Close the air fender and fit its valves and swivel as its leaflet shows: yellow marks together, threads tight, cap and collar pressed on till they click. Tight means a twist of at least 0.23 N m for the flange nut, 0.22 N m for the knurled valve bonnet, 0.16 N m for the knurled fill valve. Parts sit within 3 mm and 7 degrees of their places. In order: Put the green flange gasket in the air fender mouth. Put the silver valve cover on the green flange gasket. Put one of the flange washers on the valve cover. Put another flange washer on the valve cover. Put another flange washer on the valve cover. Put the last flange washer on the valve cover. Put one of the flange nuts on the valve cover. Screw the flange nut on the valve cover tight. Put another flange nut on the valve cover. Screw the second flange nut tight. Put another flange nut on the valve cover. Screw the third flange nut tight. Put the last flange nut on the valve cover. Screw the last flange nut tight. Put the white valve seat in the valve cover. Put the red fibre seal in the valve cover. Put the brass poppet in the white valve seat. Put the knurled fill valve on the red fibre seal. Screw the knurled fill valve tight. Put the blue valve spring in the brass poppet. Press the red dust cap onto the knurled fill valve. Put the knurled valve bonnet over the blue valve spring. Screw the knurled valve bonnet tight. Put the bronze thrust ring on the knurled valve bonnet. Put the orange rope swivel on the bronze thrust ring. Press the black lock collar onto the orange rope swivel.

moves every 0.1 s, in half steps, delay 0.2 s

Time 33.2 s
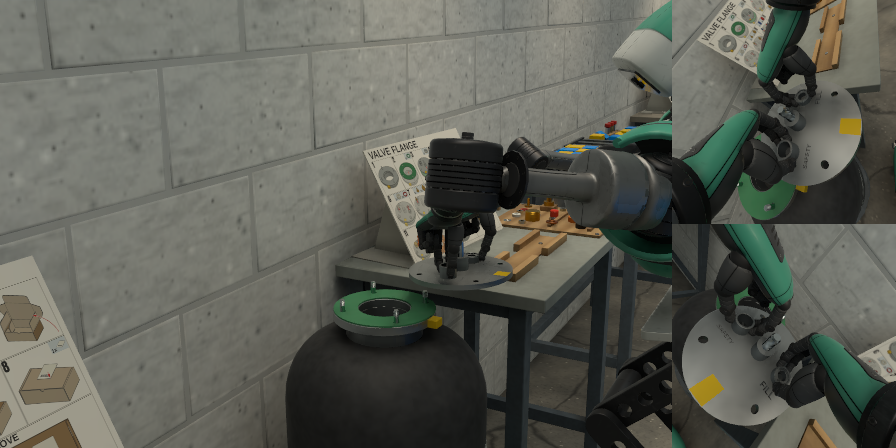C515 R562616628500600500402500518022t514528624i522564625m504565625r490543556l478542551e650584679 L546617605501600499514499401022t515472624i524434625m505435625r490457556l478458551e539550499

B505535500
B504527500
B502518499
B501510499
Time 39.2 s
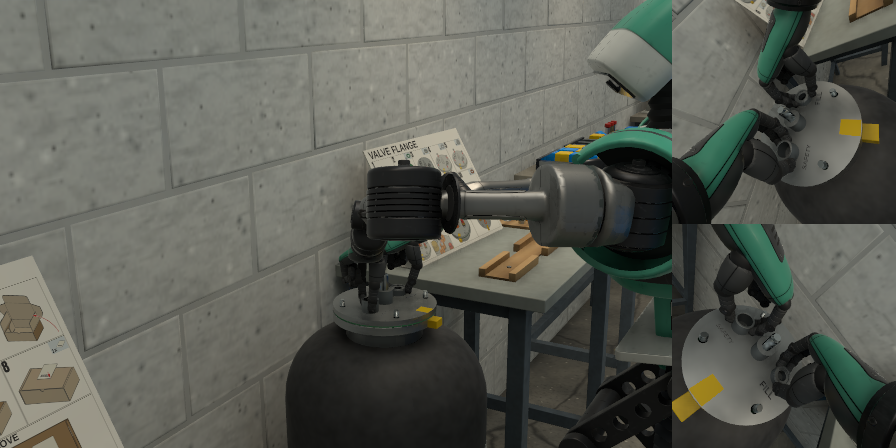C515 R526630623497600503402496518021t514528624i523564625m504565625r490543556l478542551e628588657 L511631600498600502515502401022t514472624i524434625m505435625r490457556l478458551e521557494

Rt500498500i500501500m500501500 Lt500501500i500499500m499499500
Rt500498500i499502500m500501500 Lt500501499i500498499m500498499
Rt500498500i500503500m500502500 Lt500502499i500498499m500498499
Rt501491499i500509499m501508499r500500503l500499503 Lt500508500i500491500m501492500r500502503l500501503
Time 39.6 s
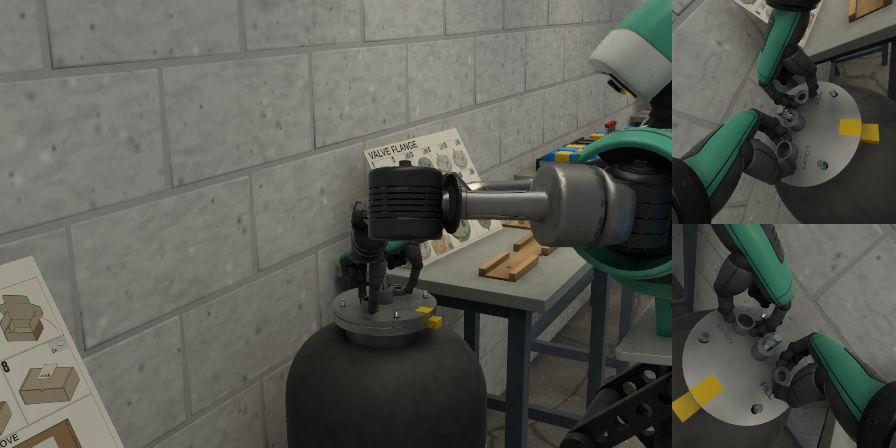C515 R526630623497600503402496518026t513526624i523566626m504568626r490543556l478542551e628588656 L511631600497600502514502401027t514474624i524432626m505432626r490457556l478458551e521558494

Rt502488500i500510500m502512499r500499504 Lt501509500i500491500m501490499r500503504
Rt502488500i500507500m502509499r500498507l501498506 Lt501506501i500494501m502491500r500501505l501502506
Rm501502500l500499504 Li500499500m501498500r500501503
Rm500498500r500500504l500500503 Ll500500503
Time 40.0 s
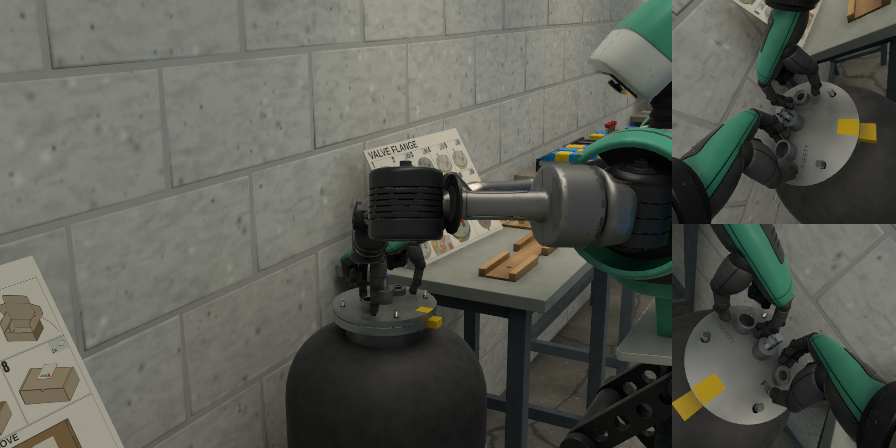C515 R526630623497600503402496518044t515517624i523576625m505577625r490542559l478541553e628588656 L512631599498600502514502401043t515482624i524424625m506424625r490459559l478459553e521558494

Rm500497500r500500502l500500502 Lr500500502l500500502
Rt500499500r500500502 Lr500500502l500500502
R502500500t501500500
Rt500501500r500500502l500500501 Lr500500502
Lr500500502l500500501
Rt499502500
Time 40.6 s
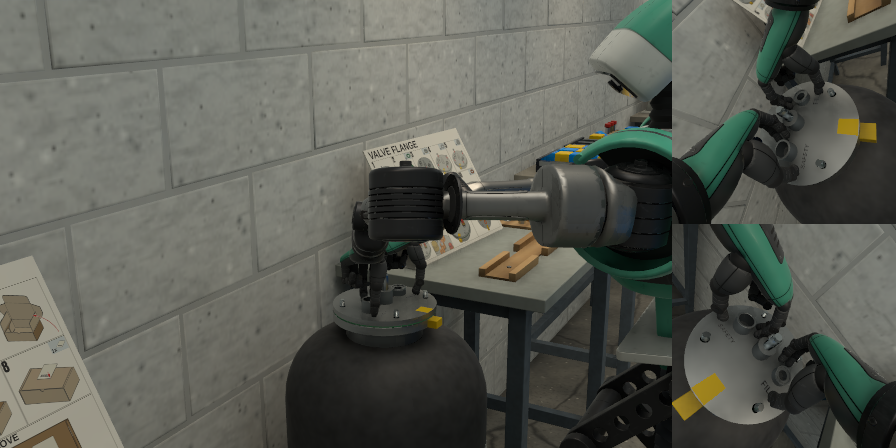C515 R527630623497600503402496518048t516514624i523577626m506576625r490541565l478540558e628588657 L512631599498600502514502401044t515483625i524424625m506423625r490460563l478461559e521558494

Rt499502500l501500501 L496500501r500500502
Rt499503500 L495500503
hold
Rt499503501
Rt499503501
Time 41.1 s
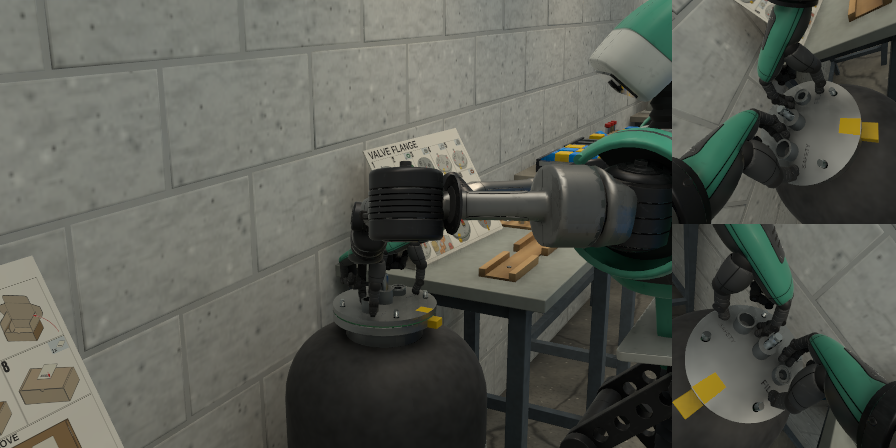C515 R527630623497600503402496518047t515515624i523577626m506576625r490541566l479540559e628588657 L511631600497600502514502401044t515483625i524424625m506423625r490460566l478461560e521558494

Rt499503500
R500492502t499503500 L500488500e500486500
R498478502 L500470500
R498454500 L500450500
R500432500t501499500 L500432500
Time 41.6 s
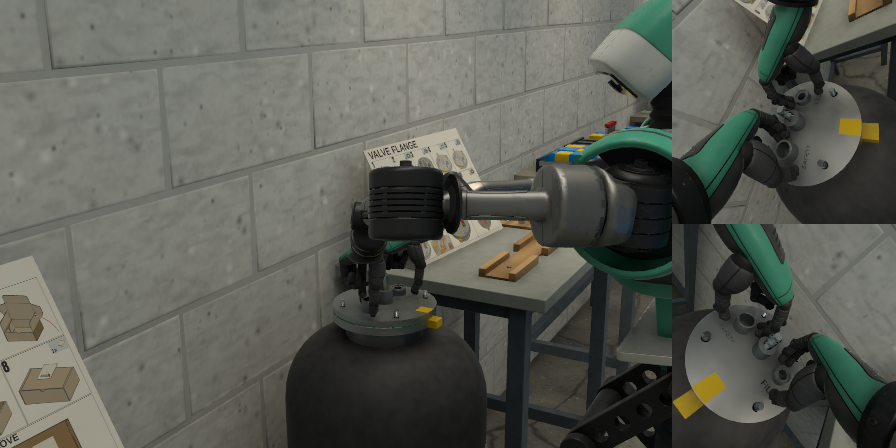C515 R527629623497600503402497518044t515518625i523577626m506576625r490541566l479540560e628588657 L511630600497600502514502401044t515483625i524424625m506423625r490460566l478461560e521557494

R502430498 L500432498
R500440498 L500444498
R498460500 L500466500500500500500
R500482502
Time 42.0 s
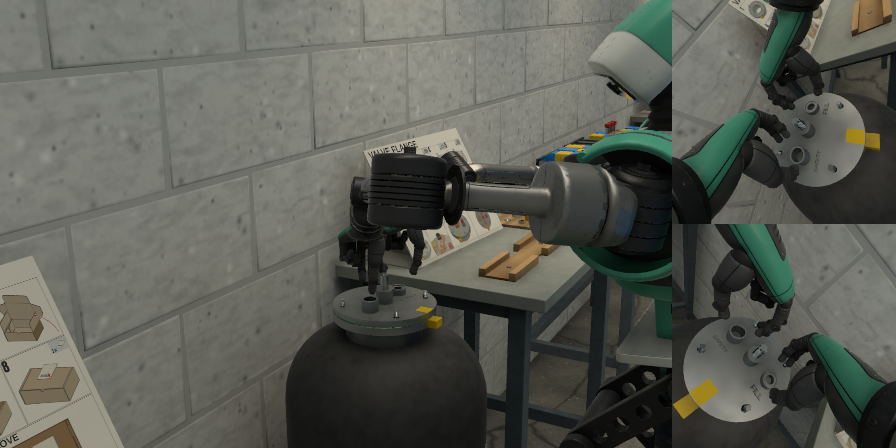C515 R527618623497600503402496518043t515518625i523577626m506576625r490541566l479540560e627584658 L511618600497600502514503401044t515483625i524424625m506423625r490460566l478461560e522553492

hold
hold
hold
hold
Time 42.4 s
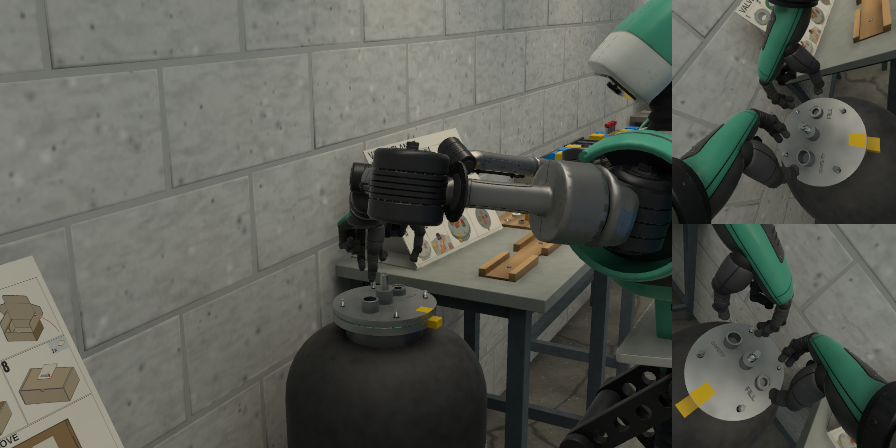C515 R527613623497600503402496518044t515518625i523577626m506576625r490541566l479540560e626582658 L511614600497600502514503401044t515483625i524424625m506423625r490460566l478461560e522551492

hold
R496502501 L500498500
hold
R498502500
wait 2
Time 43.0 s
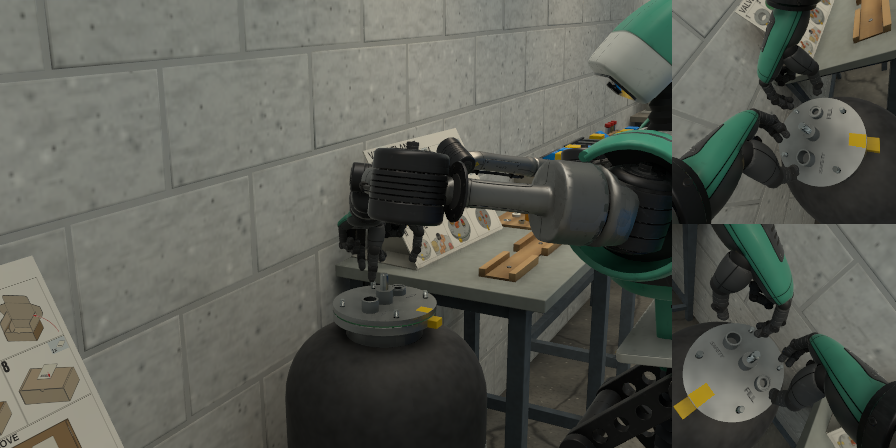C515 R526613623497600503402496518044t515518625i523577626m506576625r490541566l479540560e626582658 L511614600497600502514503401044t515483625i524424625m506423625r490460566l478461560e522551492

hold
Rt500498500i500502500m500499500
Rt500492501i499510502m499488495
Rt500481501i496520501m499472476
Rt500475499i494524498m500472461
Rt500478497i494518496m501481459
Ri495510497m501495477
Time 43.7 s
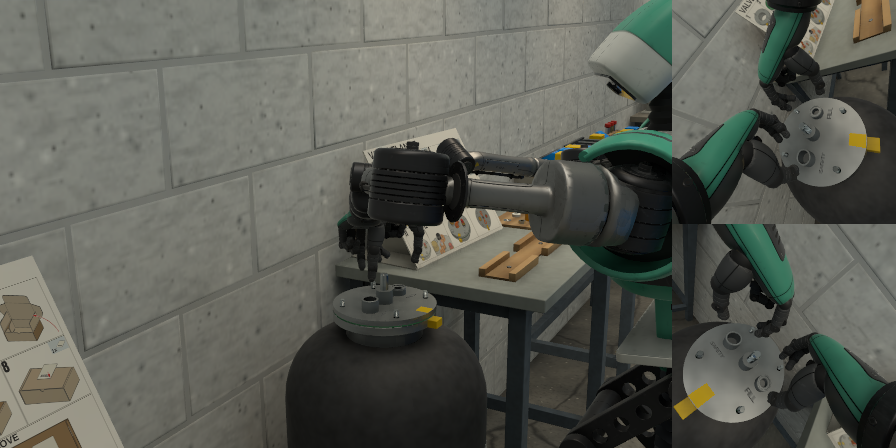C515 R526614623497600503402496518051t515509626i522587627m505562618r490541566l479540560e626582658 L511614600497600502514503401044t515483625i524424625m506423625r490460566l478461560e522551492

Rm501497491
Ri499501500m500499495
Rt500501500
R505498503500506500500t500506502i500494502 L501496486500496500500
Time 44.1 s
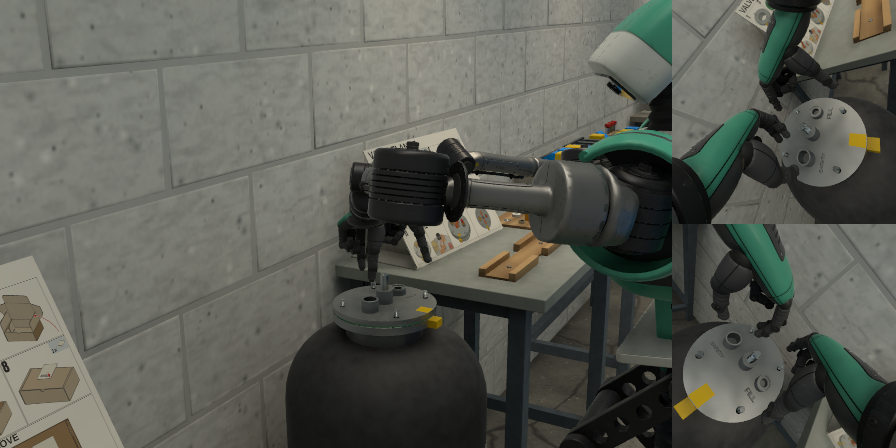C515 R526613623497600503402496518072t515488623i515606624m506544579r490541566l479540560e626582658 L511614600497600502514503401044t515483625i524424625m506423625r490460566l478461560e522551492

R511498508500514500500t500511502i500489502 L501490465500490500500
R518498512500524500500t500514500i500489501 L498480438500482500500e513482444
R526498515500532500500t500511499i500488498 L498472416500474500500
R533498521500540500500t500508495i500490492 L499468402500470498500
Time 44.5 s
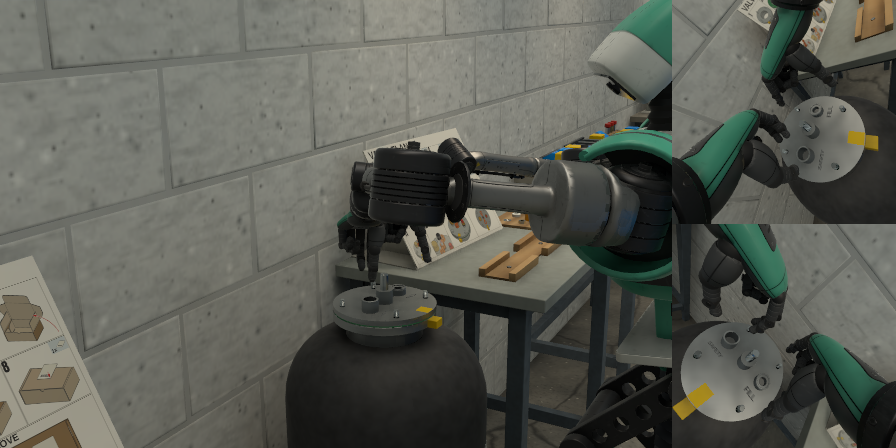C515 R527613624497600503403496522064t515493624i515600625m506543575r490541566l479540560e626582658 L511613597497600502518503402044t515483625i524424625m506423625r490460566l478461560e523551489

R538500526500546500500t500509489i500488485 L499468394498468498500
R539500528500552500500t501511484i501489485 L497466391498468498500
R541498531500554498500t501510487i501490490 L497466391498468498500
R543498531498556498500t501511492i501491496 L497466391498468498500
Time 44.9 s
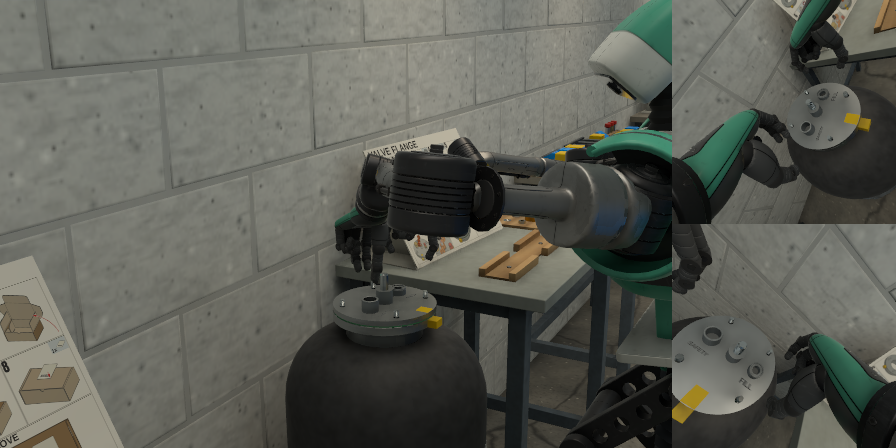C515 R533613628497600503412496548041t515508620i515583618m506543575r490541566l479540560e628582659 L510607578497600502537503407044t515483625i524424625m506423625r490460566l478461560e528550470

R543498531498556498500t499503499i500499500m500500499r500500499e500494502 L498464389496466497500
R543500531498556498500t501515495i502488495m500500497r500500497l500500498e499478506 L498466389496466497500
R543498531500556498500t500503499i500498499m500501500r500499500l500499500e498464510 L498466389496468497500
R543498531500556498500i500498500m500500501e498460510 L498466389498468498500
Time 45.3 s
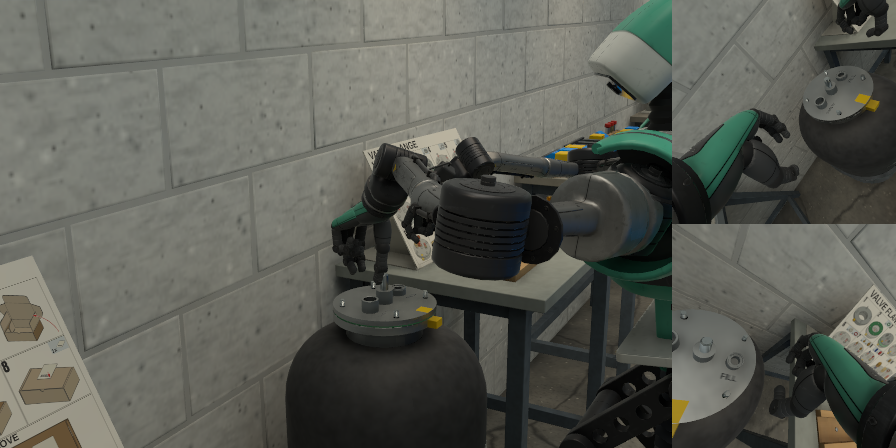C515 R542613635498600502437497578023t516520607i517572608m506543575r490541566l479540560e630582660 L509600555498600502558502418044t515483625i524424625m506423625r490460566l478461560e540555451

R543498531498556498500l500500501e498462508 L498466389498466498500
R543498531498554498500t501499501i500501501e501464506 L497464391498466498500
R541498531498554498500e499466504 L497464391496468497500
R537498528498548498500e501460504 L497466393496468497500e557546479
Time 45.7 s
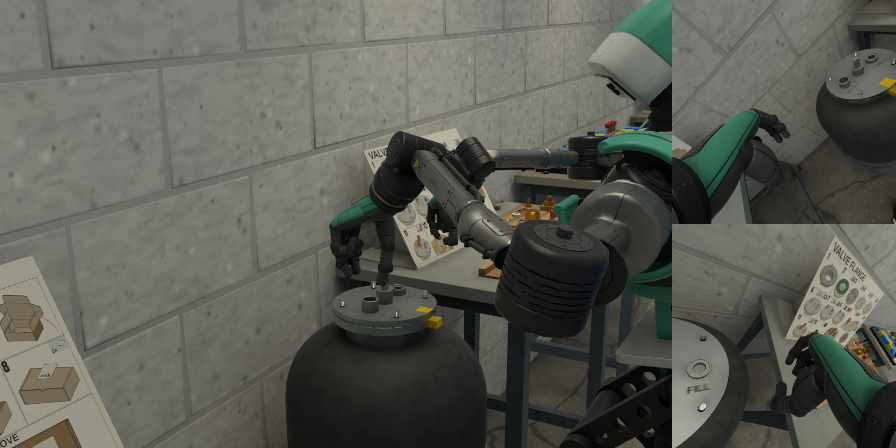C515 R551613641499600502473498596018t516524606i517569607m506543574r490540566l479539559e630575662 L509593533499600502575502434044t515483625i524424625m506423625r490460566l478461560e555565438

R532498525498542498500e503454505 L496468395496468497500e550542485
R527498520500534498500e501458504 L497472412498474498500e540532492
R520498514500526498500e502468502 L498480430498480498500e528520493
R512498511500516498500e504482503 L498488457498488498500
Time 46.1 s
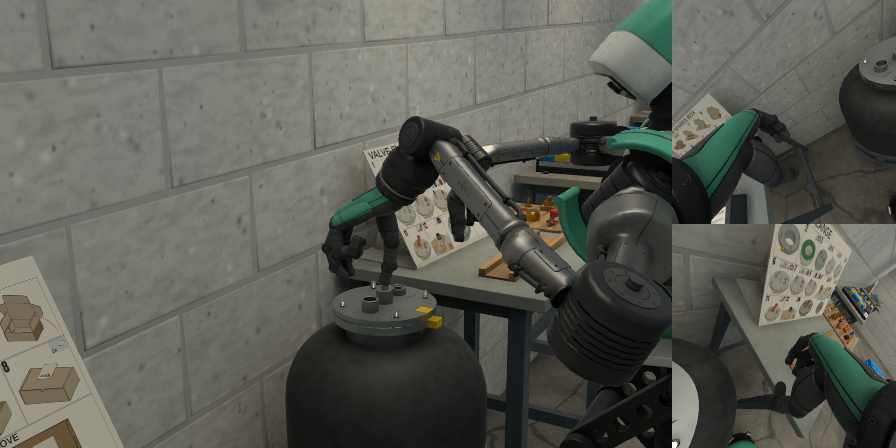C515 R559613646500600501507499600017t518524607i517570608m506543575r490540566l479539559e631567663 L508586511500600501588500453044t515483625i524424625m506423625r490460566l478461560e568575432

Re500492500
L501496496
L500498500498500500500
hold
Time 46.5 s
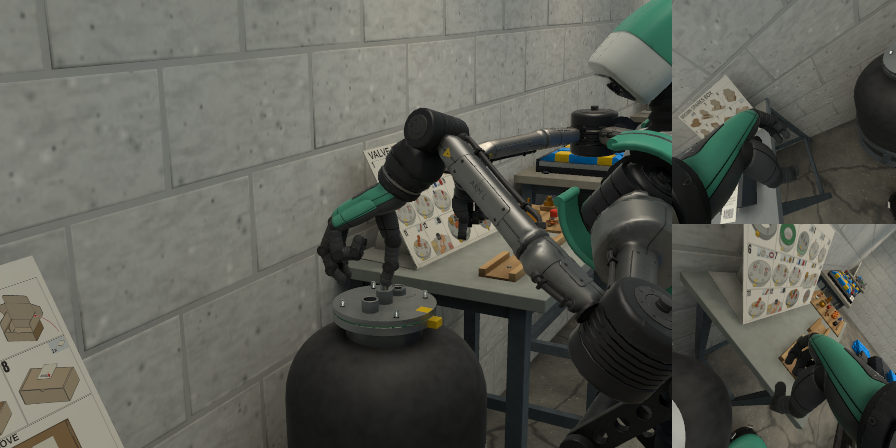C515 R562613648501600501520499598017t518524607i517570608m506543575r490540566l479539559e631562663 L508583501501600501592499462044t515483625i524424625m506423625r490460566l478461560e572578431

L500500500 B500499500
B500494499
B500488497
B500481496
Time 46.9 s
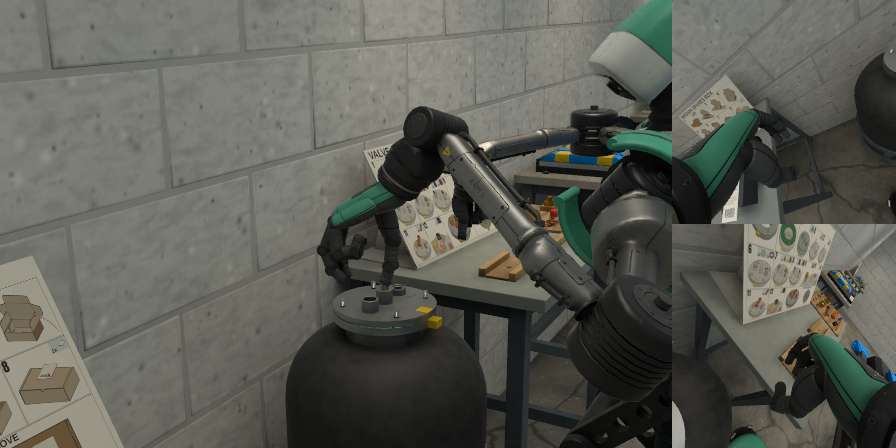C515 R562613648501600501520499598017t518524607i517570608m506543575r490540566l479539559e631562663 L507583501502600500592499462044t515483625i524424625m506423625r490460566l478461560e572577431

B501475495
B501469494
B501464492
B500458491
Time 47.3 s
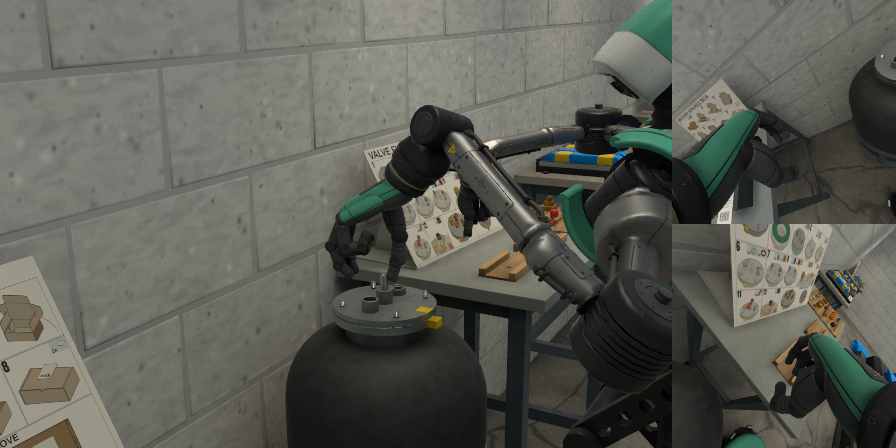C515 R567613655501600501521498598017t518524607i517570608m506543575r490540566l479539559e636562669 L511583508502600501592499461044t515483625i524424625m506423625r490460566l478461560e574577438

B501453490
B501448489
B501444488
B500440487
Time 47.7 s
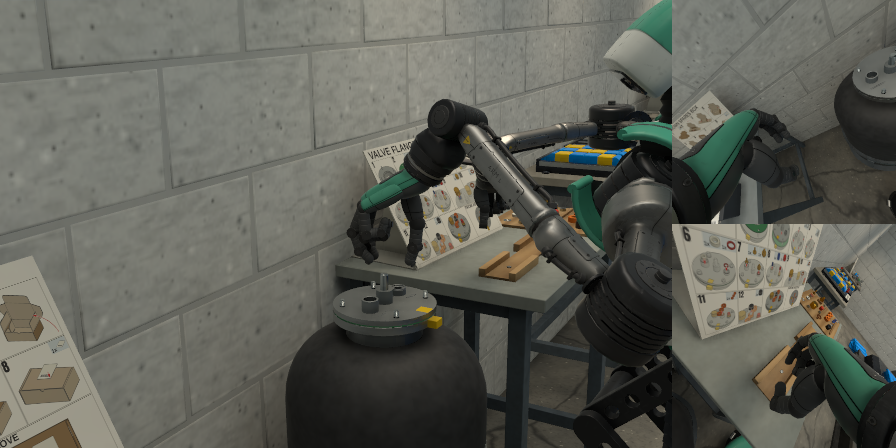C515 R578613671501600501523498597017t518524607i517570608m506543575r490540566l479539559e648562683 L519583526502600501591499459044t515483625i524424625m506423625r490460566l478461560e581577454

B500437486
B501434486
B501433486
B501431486
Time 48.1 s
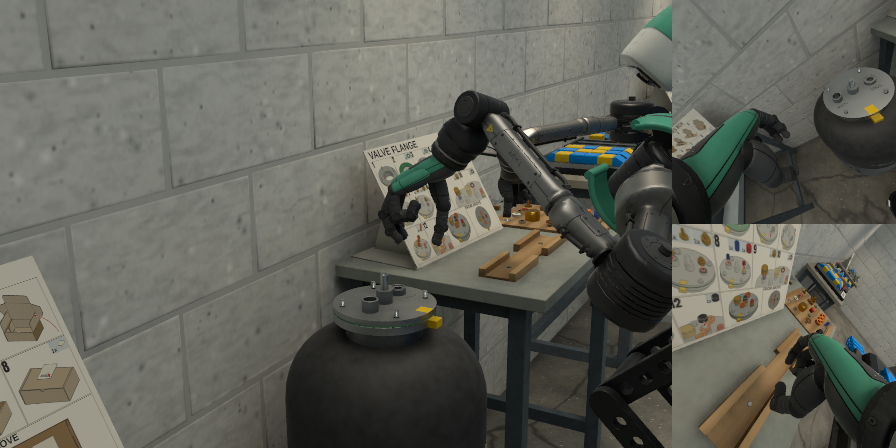C515 R596613694501600501527499596017t518524607i517570608m506543575r490540566l479539559e666562703 L531583551502600500589499455044t515483625i524424625m506423625r490460566l478461560e590577477

B500430485
B501429485
B501430485
B501431485
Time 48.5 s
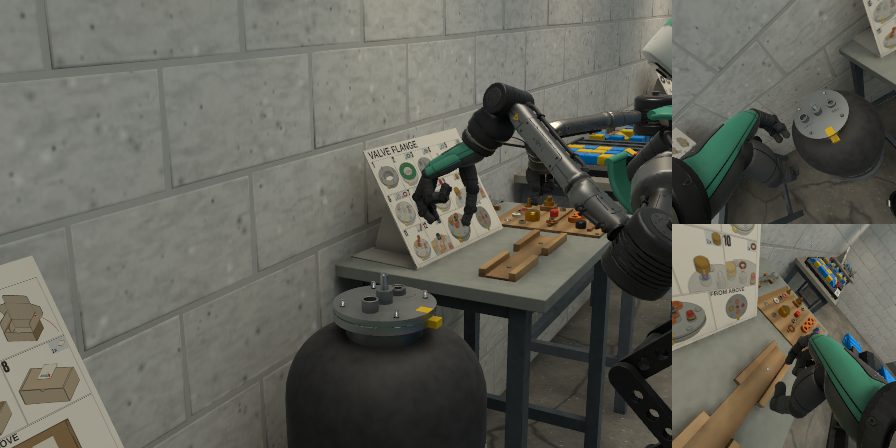C515 R617613719501600501531499595017t518524607i517570608m506543575r490540566l479539559e688562726 L547583579502600500588499452044t515483625i524424625m506423625r490460566l478461560e603577503

B500433485
B500434486
B501437487
B501440488
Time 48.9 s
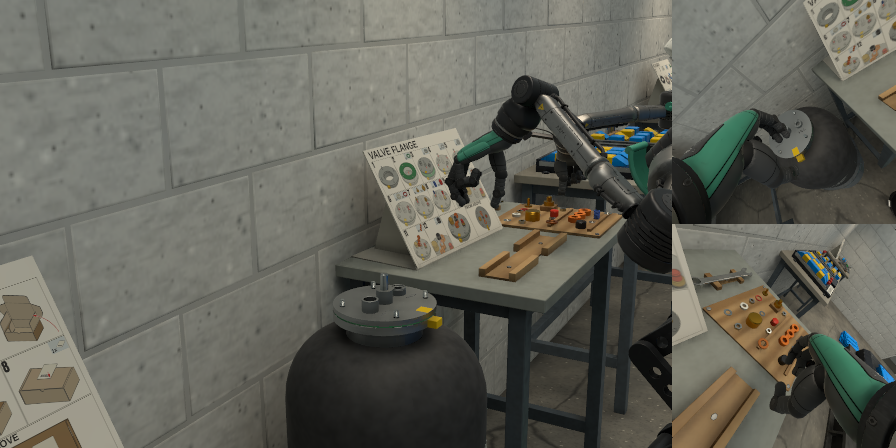C515 R641613744501600501535499594017t518524607i517570608m506543575r490540566l479539559e711562748 L564583608502600500585499448044t515483625i524424625m506423625r490460566l478461560e616577528

B501444488
B500448489
B501453490
B501457491
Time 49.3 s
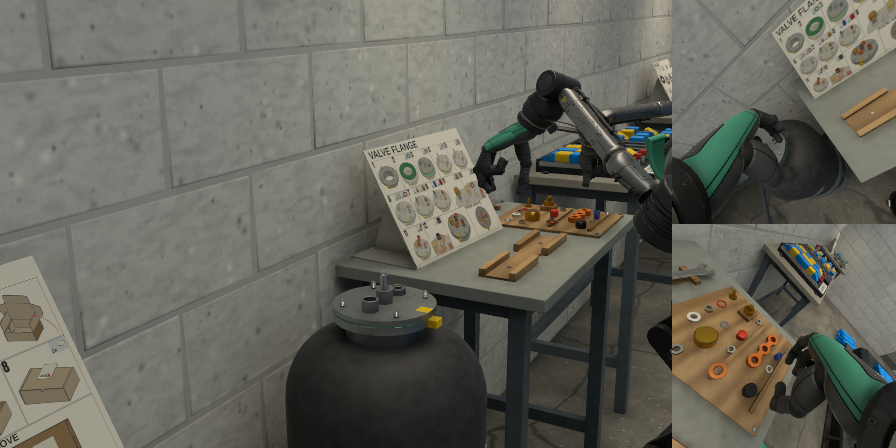C515 R662613765501600501538499592017t518524607i517570608m506543575r490540566l479539559e732562766 L580583631501600500583499445044t515483625i524424625m506423625r490460566l478461560e630577550

B501463492
B500469493
B500475495
B500480496
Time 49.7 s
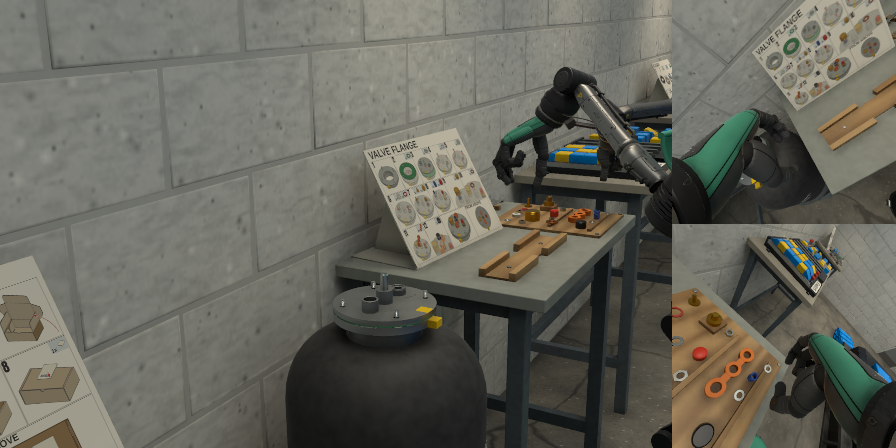C515 R677613780501600501541499591017t518524607i517570608m506543575r490540566l479539559e748562779 L592583648501600500582499443044t515483625i524424625m506423625r490460566l478461560e639577566

B500487497
B500494498
hold
hold
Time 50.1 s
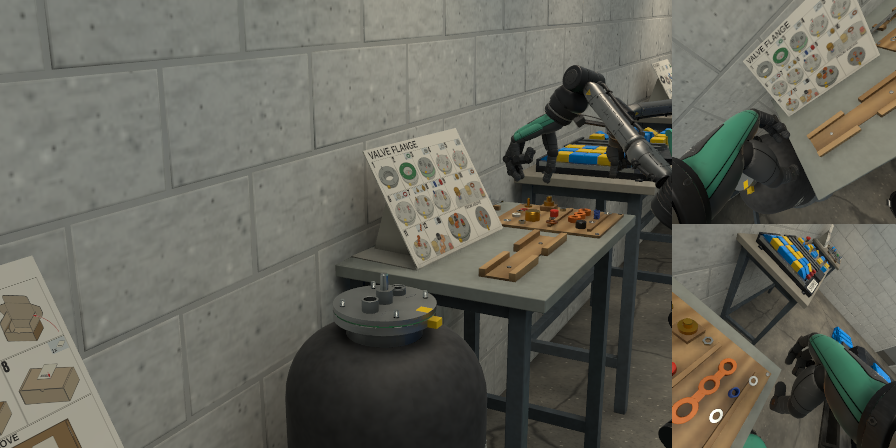C515 R685613786501600501542499591017t518524607i517570608m506543575r490540566l479539559e755562784 L598583656501600500581499442044t515483625i524424625m506423625r490460566l478461560e644577573

hold
hold
hold
hold
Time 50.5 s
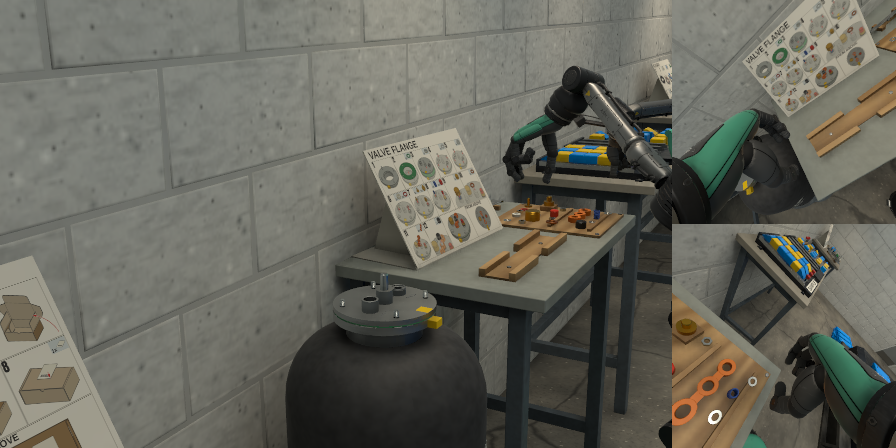C515 R685613786501600501542499591017t518524607i517570608m506543575r490540566l479539559e755562784 L598583656502600500581499442044t515483625i524424625m506423625r490460566l478461560e644577573

hold
R496520497e496498499
R495542497e490494498
R490560498500498502500e486488499
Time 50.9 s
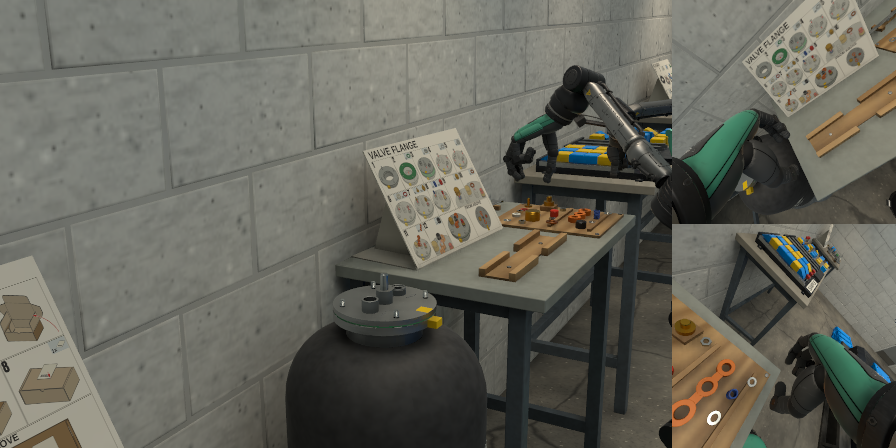C515 R685613786501600501542499591017t518524607i517570608m506543575r490540566l479539559e756562784 L598583656502600500581499441044t515483625i524424625m506423625r490460566l478461560e644577573

R490562498e484488499
R492550498e488492500
R494528499500500502500e490492498
R498516498
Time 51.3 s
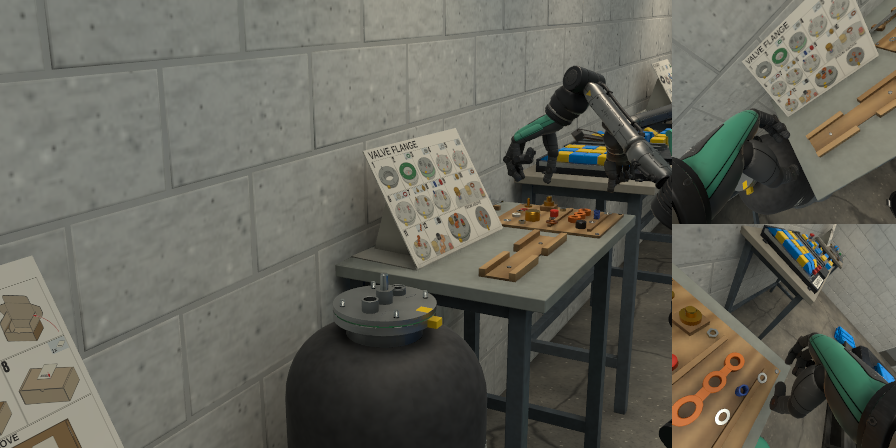C515 R683624786501600501541499591017t518524607i517570608m506543575r490540566l479539559e753561784 L598584656502600500581499442044t515483625i524424625m506423625r490460566l478461560e644578573

R500506500
R500504500
hold
R500502500
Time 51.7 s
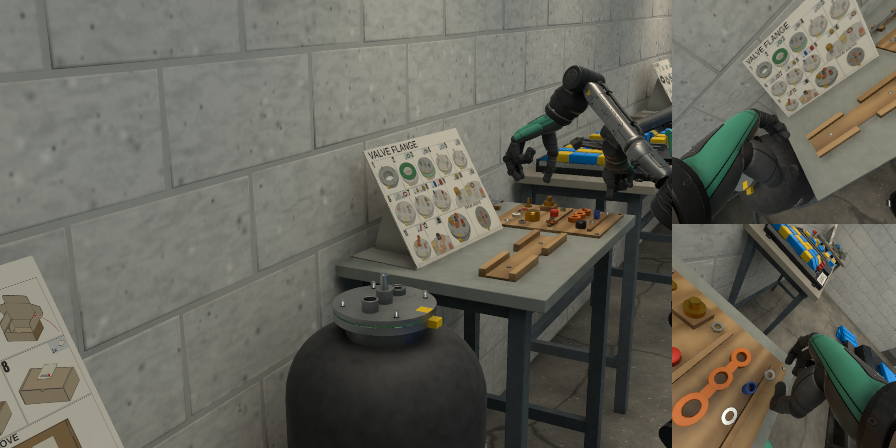C515 R682628786500600501541500591017t518524607i517570608m506543575r490540566l479539559e751560784 L598583656502600500581499441044t515483625i524424625m506423625r490460566l478461560e644577573

hold
hold
hold
hold
R501514506
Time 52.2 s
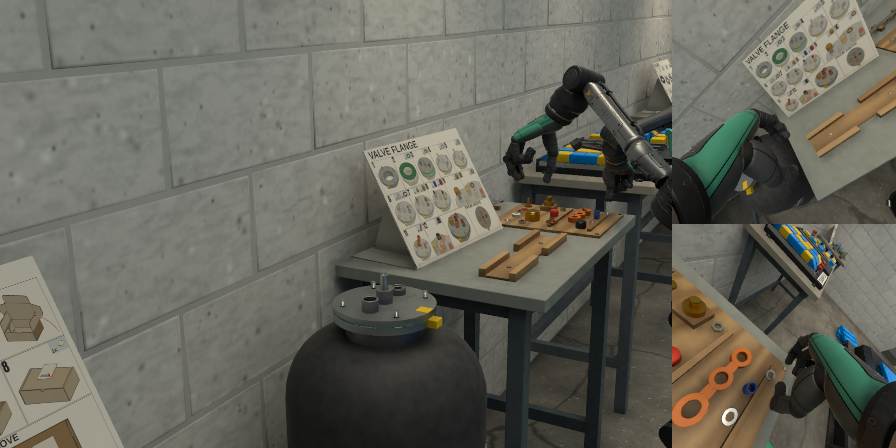C515 R682629786500600500541500591017t518524607i517570608m506543575r490540566l479539559e751560784 L598583656502600500581499441044t515483625i524424625m506423625r490460566l478461560e644577573

R500530510
R500542508
R499542504
R500536500
R500524500
